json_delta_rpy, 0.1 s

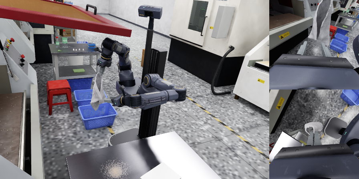R 489 140 1174, 13 -23 -97, -87 -50 0, 2. L 491 263 1033, 32 -89 -31, -94 -34 1, 48. Camera 1095 1296 1686, -56 -71 -43, -81 58 9

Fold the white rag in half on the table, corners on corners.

{"right": {"grip": 0.00}, "left": {"position": {"x": 1.0, "y": -17.0, "z": -4.2}, "rotation": {"roll": -0.2, "pitch": -0.3, "yaw": 1.8}, "grip": 0.51}}
